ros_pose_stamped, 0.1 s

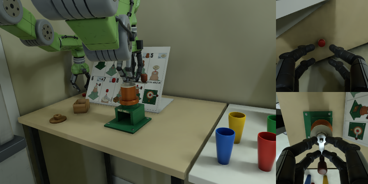R 424 -82 981, 0 0 -100, 99 -13 0, 16, tips 18 -17 146, 18 15 146, -18 7 147, -18 -10 146. L 648 351 849, 9 12 -99, -80 60 0, 30, tips 18 23 147, 18 -23 146, -18 -23 147, -18 23 147. Base. Camera -251 -428 1160, 86 41 -30, 42 -91 -6
right_pose: {position: {x: 0.4236, y: -0.0816, z: 0.9815}, orientation: {x: -0.751, y: -0.660, z: -0.001, w: 0.002}}
right_gripper: {position: 0.0158}
right_thumb: {thumb_x: 0.0184, thumb_y: -0.0166, thumb_z: 0.1463}
right_index: {index_x: 0.0184, index_y: 0.0152, index_z: 0.1465}
right_middle: {middle_x: -0.0184, middle_y: 0.0074, middle_z: 0.1466}
right_ring: {ring_x: -0.0184, ring_y: -0.0097, ring_z: 0.1460}
left_pose: {position: {x: 0.6478, y: 0.3512, z: 0.8487}, orientation: {x: -0.449, y: 0.890, z: 0.034, w: 0.069}}
left_gripper: {position: 0.0297}
left_thumb: {thumb_x: 0.0184, thumb_y: 0.0226, thumb_z: 0.1469}
left_index: {index_x: 0.0184, index_y: -0.0230, index_z: 0.1465}
left_middle: {middle_x: -0.0184, middle_y: -0.0230, middle_z: 0.1467}
left_ring: {ring_x: -0.0184, ring_y: 0.0229, ring_z: 0.1466}
base: {forward: 0.0000, left: 0.0000, turn_left: 0.000}

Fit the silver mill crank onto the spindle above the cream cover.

right_pose: {position: {x: 0.4234, y: -0.0817, z: 0.9813}, orientation: {x: -0.751, y: -0.660, z: 0.000, w: 0.002}}
right_gripper: {position: 0.0009}
right_thumb: {thumb_x: 0.0184, thumb_y: -0.0041, thumb_z: 0.1414}
right_index: {index_x: 0.0184, index_y: -0.0019, index_z: 0.1392}
right_middle: {middle_x: -0.0184, middle_y: -0.0106, middle_z: 0.1376}
right_ring: {ring_x: -0.0184, ring_y: 0.0070, ring_z: 0.1380}
left_pose: {position: {x: 0.6477, y: 0.3511, z: 0.8488}, orientation: {x: -0.449, y: 0.890, z: 0.034, w: 0.069}}
left_gripper: {position: 0.0295}
left_thumb: {thumb_x: 0.0184, thumb_y: 0.0226, thumb_z: 0.1470}
left_index: {index_x: 0.0184, index_y: -0.0229, index_z: 0.1465}
left_middle: {middle_x: -0.0184, middle_y: -0.0228, middle_z: 0.1467}
left_ring: {ring_x: -0.0184, ring_y: 0.0228, ring_z: 0.1467}
base: {forward: 0.0001, left: 0.0001, turn_left: 0.000}
